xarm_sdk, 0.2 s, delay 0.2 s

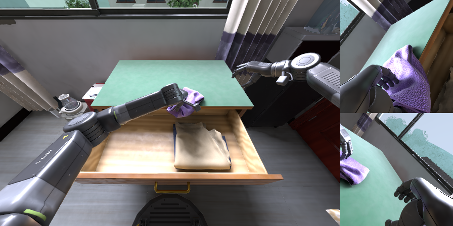R 684 -364 290, 35 22 -91, 64 66 40, 54, tips 15 13 124, 21 81 125, 4 81 125, -13 82 121, -27 84 110. L 612 -58 179, 20 7 -98, -87 48 -15, 54, tips 15 -13 124, 21 -81 125, 4 -81 125, -13 -82 121, -28 -84 109. Base. Head 0 39. Camera 171 -2 631, 65 0 -76, 0 -100 0
right.set_servo_cartesian([684.1, -364.0, 289.5, 156.4, 5.1, 133.5])
right.set_gripper_position(475)
right.move_thumb(14.8, 12.7, 124.4)
right.move_index(20.7, 81.3, 125.1)
right.move_middle(3.9, 81.4, 125.2)
right.move_ring(-12.6, 81.7, 121.5)
right.move_little(-27.0, 83.8, 109.6)
left.set_servo_cartesian([612.3, -58.0, 179.0, -171.4, 9.0, -117.4])
left.set_gripper_position(476)
left.move_thumb(14.7, -12.5, 124.3)
left.move_index(21.0, -81.2, 125.2)
left.move_middle(4.1, -81.4, 125.1)
left.move_ring(-12.9, -81.9, 121.4)
left.move_little(-27.9, -84.3, 109.4)
base.move(0.0, 0.0, 0.0)
head.move(0.0, 39.0)

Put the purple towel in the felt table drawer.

right.set_servo_cartesian([684.3, -363.9, 289.4, 156.4, 5.1, 133.5])
right.set_gripper_position(476)
right.move_thumb(14.8, 12.5, 124.4)
right.move_middle(4.0, 81.0, 125.2)
right.move_ring(-12.6, 81.1, 121.5)
right.move_little(-27.0, 83.5, 109.6)
left.set_servo_cartesian([617.2, -59.9, 178.1, -172.4, 9.2, -117.5])
left.set_gripper_position(609)
left.move_thumb(14.7, -6.7, 124.3)
left.move_index(21.3, -91.0, 125.2)
left.move_middle(4.2, -90.2, 125.1)
left.move_ring(-13.0, -87.5, 121.4)
left.move_little(-26.9, -89.3, 109.4)
base.move(0.2, 0.1, 0.0)
